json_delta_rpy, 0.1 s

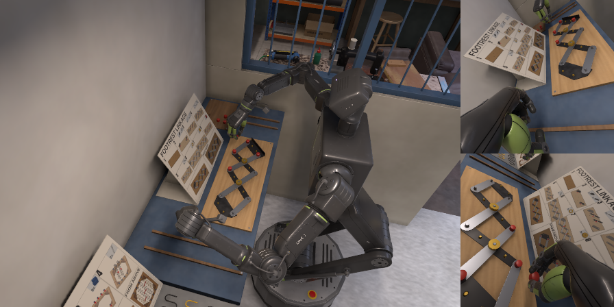R 440 -213 893, 0 0 -100, 62 79 0, 9, tips 14 34 124, 24 56 125, 6 60 125, -10 43 56, -22 42 51. L 490 339 920, 0 0 -100, -38 93 0, 18, tips 17 -24 106, 17 -70 108, 6 -43 74, -10 -40 66, -21 -39 60. Base. Camera 270 936 1950, 12 -69 -71, -98 -21 4

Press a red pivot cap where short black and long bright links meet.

{"right": {"position": {"x": -13.9, "y": 18.1, "z": 0.2}, "rotation": {"roll": -0.3, "pitch": -0.3, "yaw": 2.8}, "grip": 0.00}, "left": {"position": {"x": -0.2, "y": 0.3, "z": -0.1}, "grip": 0.19}}
